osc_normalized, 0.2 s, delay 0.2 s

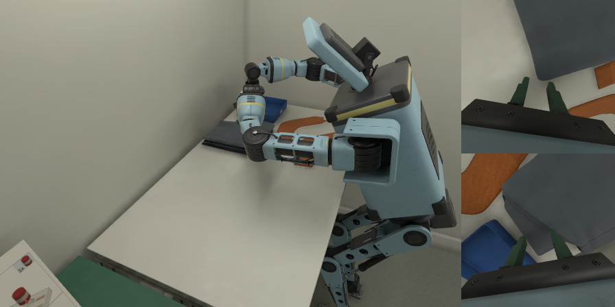R 635 -259 110, -2 0 -100, 39 92 -1, 49. L 540 -6 109, 1 1 -100, -53 -85 -1, 36. Base. Camera 67 1147 839, 37 -75 -55, -90 -43 -2

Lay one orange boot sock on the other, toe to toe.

[0.000, 0.000, 0.000, 0.000, 0.000, 0.000, 0.11, 0.035, 0.029, 0.015, 0.000, -0.001, 0.196, 0.17, 0.000, 0.000, 0.000]
